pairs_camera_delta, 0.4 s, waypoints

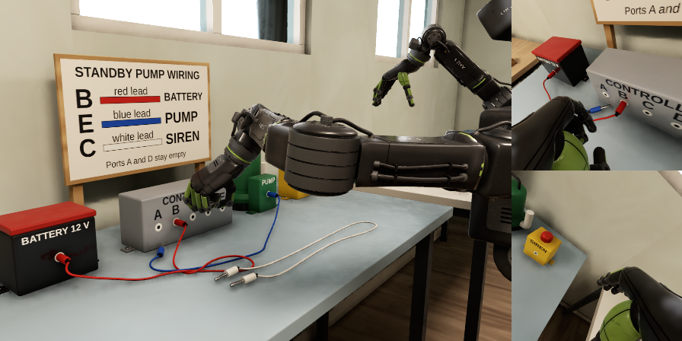R 437 -216 1361, 0 98 19, -77 -12 63, 96, tips 15 -12 123, 21 106 124, 4 106 125, -13 107 122, -28 104 102. L -96 87 918, -1 87 50, 96 -14 26, 12, tips 17 -28 106, 17 -67 108, 6 -43 74, -10 -40 66, -22 -39 59. Base. Camera 352, 0 -98 -19

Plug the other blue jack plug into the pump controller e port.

R: position x=+0 y=+0 z=+0 rotation rx=+0.1 ry=+0.0 rz=+0.0 | L: position x=-77 y=+37 z=-32 rotation rx=-0.6 ry=+8.5 rz=+5.9 grip=+1 thumb thumb_x=+0 thumb_y=+0 thumb_z=+0 index index_x=+0 index_y=+0 index_z=+0 middle middle_x=+0 middle_y=+0 middle_z=+0 ring ring_x=+0 ring_y=+0 ring_z=+0 little little_x=+0 little_y=+0 little_z=+0 | base forward=+0 left=+0 turn_left=+0.0
